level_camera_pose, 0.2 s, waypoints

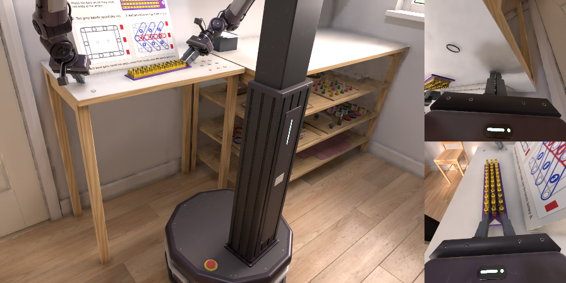R -86 397 1326, -58 58 -58, -71 -1 71, 27. L -429 400 1054, -2 74 67, -100 0 -3, 2. Base. Camera 1216, 3 51 86, 100 -7 0
R478599582442558442429499571027 L393600513498574567400500497002 B500500500

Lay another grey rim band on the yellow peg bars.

R479602581443560443429500571027 L393598514498575567400500497005 B499500500
